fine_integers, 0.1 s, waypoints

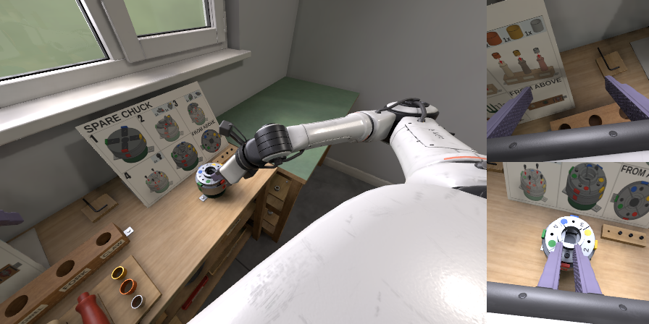R 461 -168 106, 59 25 -77, 39 -92 0, 18. L 506 321 193, 57 10 -82, 17 -98 0, 128. Base. Camera 137 -46 504, 58 -39 -71, -56 -83 0
46146,-16798,10641,-27803,-5582,-10071,1779,50606,32143,19258,-29349,-2561,-9274,12800,0,0,0

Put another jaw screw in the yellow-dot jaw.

46170,-16926,11543,-27688,-5667,-10092,2179,50581,32130,19275,-29427,-2487,-9225,12800,-13,1,1
